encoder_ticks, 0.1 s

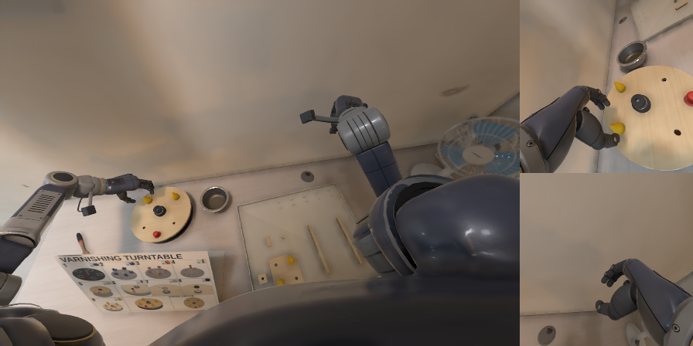R joints 74 46 -65 135 7 -100 44, 433 -365 423, 35 -24 -91, 74 -52 42, 36, tips 15 21 124, 23 72 125, 7 72 125, -10 40 66, -22 39 59. L joints 55 66 -95 45 117 -65 -94, 540 350 135, 4 -1 -100, -35 94 -3, 58, tips 15 -10 125, 24 -83 125, 7 -83 126, -10 -40 66, -21 -39 60. Torso joints 688. Base. Head -17 57. Camera 100 -20 786, 52 -16 -84, -30 -95 0
2891,2574,1314,3581,2126,910,2548,36,15,21,124,23,72,125,7,72,125,-10,40,66,-22,39,59,2677,2800,971,2555,3383,1309,979,58,15,-10,125,24,-83,125,7,-83,126,-10,-40,66,-21,-39,60,688,0,0,2048,1849,2697

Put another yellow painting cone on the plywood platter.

2893,2571,1311,3580,2124,912,2548,36,15,21,124,23,72,125,7,72,125,-10,40,65,-21,39,59,2716,2814,939,2699,3358,1284,986,58,15,-10,124,24,-83,125,7,-84,126,-10,-40,66,-21,-39,60,689,0,0,2048,1850,2697
